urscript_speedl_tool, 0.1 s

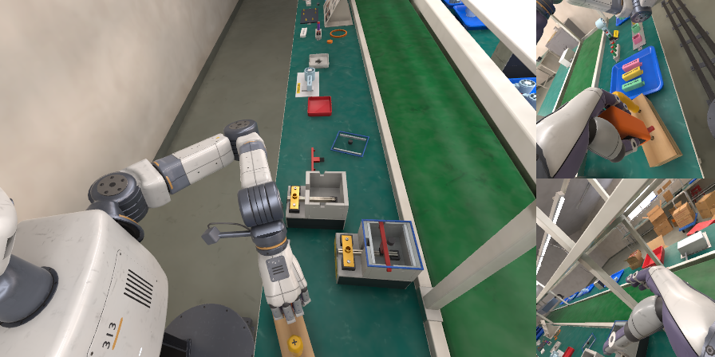R 139 387 -14, 11 16 98, 99 -7 -10, 96, tips 15 -12 123, 21 106 124, 4 106 125, -13 107 122, -28 104 102. L -47 576 157, 1 100 0, -24 0 97, 36, tips 16 -22 124, 21 -73 126, 4 -73 125, -12 -72 122, -28 -69 109. Camera 774, -9 76 64, 99 12 0

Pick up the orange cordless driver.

speedl(in_tool([0.000, 0.000, 0.000, 0.00, 0.00, 0.00]), a=5) # right
rq_move(0) # right
set_thumb([0.000, 0.000, 0.000]) # right
set_index([0.000, 0.000, 0.000]) # right
set_middle([0.000, 0.000, 0.000]) # right
set_ring([0.000, 0.000, 0.000]) # right
set_little([0.000, 0.000, 0.000]) # right
speedl(in_tool([-0.005, 0.012, -0.175, 0.00, 0.01, -0.09]), a=5) # left
rq_move(199) # left
set_thumb([0.000, 0.000, 0.000]) # left
set_index([0.000, 0.000, 0.000]) # left
set_middle([0.000, 0.000, 0.000]) # left
set_ring([0.000, 0.000, 0.000]) # left
set_little([0.000, 0.000, 0.000]) # left
